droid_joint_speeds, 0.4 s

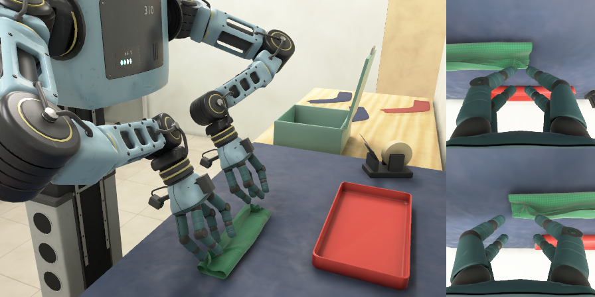R joints 63 44 -111 135 15 -85 13, 349 -115 62, 53 0 -85, -1 100 -1, 45, tips 19 -31 131, 19 30 131, -19 30 131, -19 -30 131. L joints 69 39 -117 134 18 -86 21, 345 106 62, 53 1 -85, -1 100 1, 15, tips 19 16 131, 19 -15 131, -19 -15 131, -19 15 131. Torso joints 811. Base. Camera 623 -688 485, -39 85 -35, 91 42 1

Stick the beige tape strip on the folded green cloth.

[0.23, -0.14, 0.40, -0.50, 1.33, 0.12, -0.64, 0.52, 0.000, 0.000, 0.000, 0.000, 0.000, 0.000, 0.000, 0.000, 0.000, 0.000, 0.000, 0.000, 0.31, 0.26, 0.33, -0.30, 1.27, 0.32, -0.96, 0.77, 0.000, 0.012, 0.000, 0.000, -0.013, -0.001, 0.000, -0.015, 0.000, 0.000, 0.015, 0.000, 0.000, 0.000, 0.000, 0.000]
